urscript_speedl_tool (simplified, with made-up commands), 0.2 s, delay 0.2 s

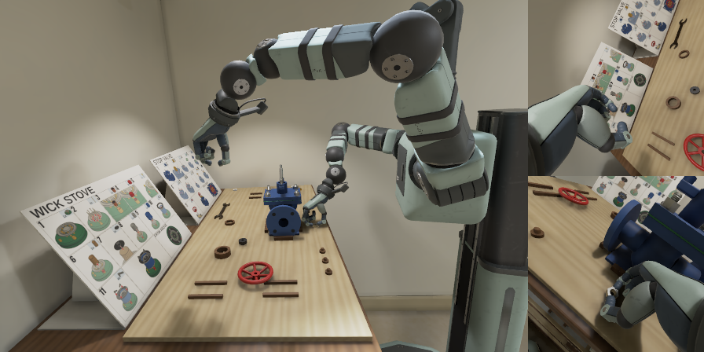R 150 402 841, 1 94 -35, -100 0 -5, 6, tips 15 25 90, 15 51 91, 5 37 56, -8 34 50. L -120 119 593, 1 100 0, 86 -1 -50, 11, tips 14 -22 91, 14 -57 92, 5 -36 62, -8 -34 55. Base. Camera 417, -2 24 97, 100 6 0

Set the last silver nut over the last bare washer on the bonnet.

right: speedl(in_tool([0.058, -0.027, -0.100, 0.00, 0.00, 0.00]), a=5)
right: rq_move(255)
right: set_thumb([0.000, 0.000, 0.000])
right: set_index([0.000, 0.000, 0.000])
right: set_middle([0.000, 0.005, -0.008])
right: set_ring([0.000, 0.005, -0.006])
left: speedl(in_tool([0.000, 0.000, 0.000, 0.00, 0.00, 0.00]), a=5)
left: rq_move(219)
left: set_thumb([0.000, 0.000, 0.000])
left: set_index([0.000, 0.000, 0.000])
left: set_middle([0.000, 0.000, 0.000])
left: set_ring([0.000, 0.000, 0.000])
set_base([0.000, 0.000, 0.00])
